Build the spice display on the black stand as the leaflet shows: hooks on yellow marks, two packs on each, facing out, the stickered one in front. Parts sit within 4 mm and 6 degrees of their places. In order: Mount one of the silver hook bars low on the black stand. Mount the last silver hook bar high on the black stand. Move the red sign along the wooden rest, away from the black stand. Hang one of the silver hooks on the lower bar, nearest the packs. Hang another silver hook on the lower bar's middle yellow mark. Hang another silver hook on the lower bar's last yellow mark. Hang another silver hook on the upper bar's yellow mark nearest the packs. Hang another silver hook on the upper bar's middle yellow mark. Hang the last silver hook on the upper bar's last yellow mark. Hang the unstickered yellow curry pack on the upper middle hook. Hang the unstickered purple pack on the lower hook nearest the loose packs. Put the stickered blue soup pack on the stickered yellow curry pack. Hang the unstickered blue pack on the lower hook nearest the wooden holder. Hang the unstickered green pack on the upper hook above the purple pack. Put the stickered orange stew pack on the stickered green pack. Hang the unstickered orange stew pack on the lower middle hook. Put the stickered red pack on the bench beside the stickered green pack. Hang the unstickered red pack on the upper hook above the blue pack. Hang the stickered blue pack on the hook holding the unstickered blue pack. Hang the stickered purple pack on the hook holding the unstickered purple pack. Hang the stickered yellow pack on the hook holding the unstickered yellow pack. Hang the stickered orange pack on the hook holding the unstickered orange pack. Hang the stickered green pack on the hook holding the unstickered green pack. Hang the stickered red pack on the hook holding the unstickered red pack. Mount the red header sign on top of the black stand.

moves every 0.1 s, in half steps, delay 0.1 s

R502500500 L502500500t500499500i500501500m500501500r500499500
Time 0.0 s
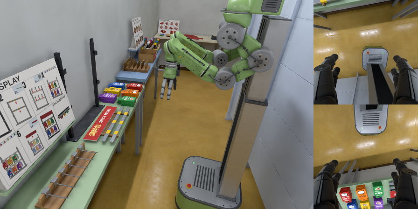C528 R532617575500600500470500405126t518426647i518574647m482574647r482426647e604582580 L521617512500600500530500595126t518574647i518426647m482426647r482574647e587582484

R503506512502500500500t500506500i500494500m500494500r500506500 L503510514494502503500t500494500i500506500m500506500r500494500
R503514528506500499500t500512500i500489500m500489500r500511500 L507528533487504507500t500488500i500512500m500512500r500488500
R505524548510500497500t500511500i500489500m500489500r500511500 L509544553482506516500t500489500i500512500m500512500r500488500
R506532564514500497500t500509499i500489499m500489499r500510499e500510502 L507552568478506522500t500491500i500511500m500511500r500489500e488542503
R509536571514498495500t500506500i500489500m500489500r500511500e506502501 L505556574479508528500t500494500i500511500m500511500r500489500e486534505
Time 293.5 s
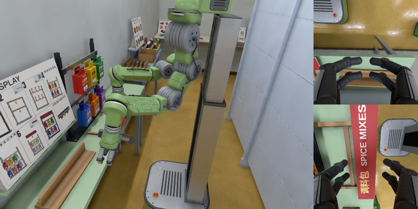C528 R449655507500600500599500488083t518450647i518550647m482550647r482450646e514596548 L457646403483599502487500401015t518515630i518485631m482485631r482516631e518601457

R502518502
R502538502
R502552502
R500552502
R500542502
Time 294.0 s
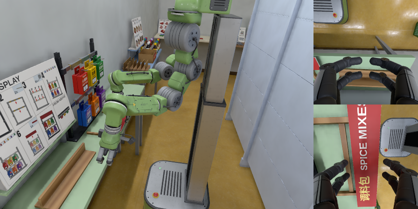C528 R449665507501600500599499488083t518450647i518550647m482550647r482450646e514599548 L457646403483599502487500401015t518515630i518485631m482485631r482516631e518601457

R502530502
R502514502
hold
R502500502
Rt500503500i500498500m500498500r500503500
Rt500505500i500492500m500492500r500509500
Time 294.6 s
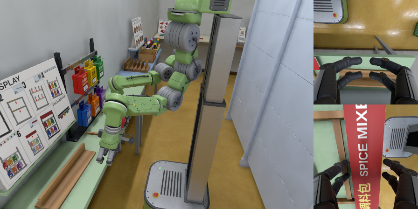C528 R449669507500600500599500488083t518450647i518550647m482550647r482450646e514600548 L457646403483599502487500401015t518515630i518485631m482485631r482516631e518601457

Ri500490500m500490500r500506500
Ri500495500m500495500r500506500
Ri500501500m500501500r500501500
Ri500494500m500494500r500508500
Rt500509500i500482498m500482498r500518499
Rt500517499i500471495m500471495r500529496
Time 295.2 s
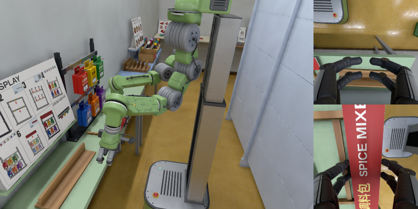C528 R449669507500600500599500488071t518455647i518542647m482542647r482456646e514600548 L457646403483599502487500401015t518515630i518485631m482485631r482516631e518601457

R502496502t500518497i500472494m500471494r500530494
R502478502r500530494
R502454502t500517498
R500426500501500504500
R500410502501500510500
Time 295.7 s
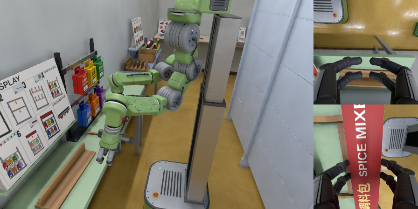C528 R449658507498600500599502488069t518456646i518541647m482541647r482456646e515598549 L457646403483599502487500401015t518515630i518485631m482485631r482516631e518601457

R500406502503500520500
R502410502504500530500
R500416502505500536500
R500418502505500538500
R500422502505500536500
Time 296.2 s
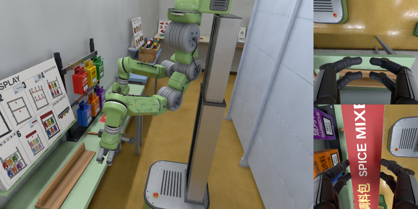C528 R448634508469595503594532489069t518456646i518541647m482541647r482456646e524596552 L457646403483599502487500401015t518515630i518485631m482485631r482516631e518601457

R498422500505502536500
R498422502505502538500
R498420502505500538500e521510507
R498420502505500538500
R496418503505500538500
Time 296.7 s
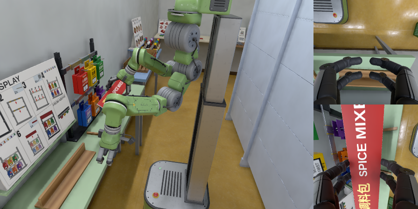C528 R446615508442581507580559490069t518456646i518541647m482541647r482456646e530598555 L457646403483599502487500401015t518515630i518485631m482485631r482516631e518602457

R494416503505500538500
R494418503507500537500
R492414501505500538500
R490412503505500538500
R488410504505502538500
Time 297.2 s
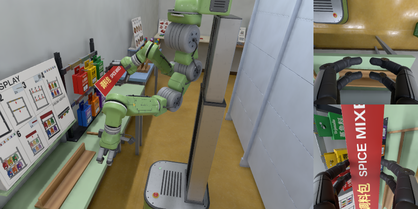C528 R443592509418556510556583493069t518456646i518541647m482541647r482456646e532599555 L457646403483599502487500401015t518515630i518485631m482485631r482516631e518602457

R486408504505502540500
R486408504505500540500
R484410504505500540500
R478410505503500538500
R471410506503500538500
